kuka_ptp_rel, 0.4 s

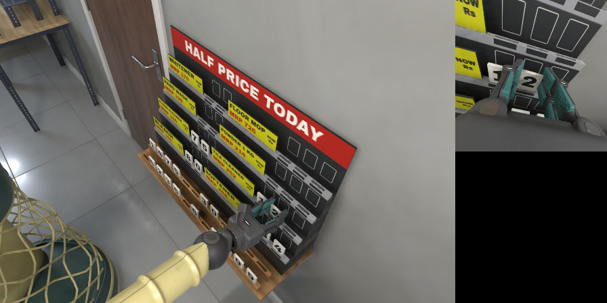R joints 91 25 71 82 -6 6 103, 987 109 226, 62 73 -29, 76 -65 -2, 39. Torso joints 656. Base. Camera 939 -359 989, -11 66 -74, 99 17 -1

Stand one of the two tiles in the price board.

PTP_REL {A1 2.64, A2 -1.33, A3 -3.93, A4 -0.15, A5 1.83, A6 0.32, A7 0.42}
GRIP(54.0)
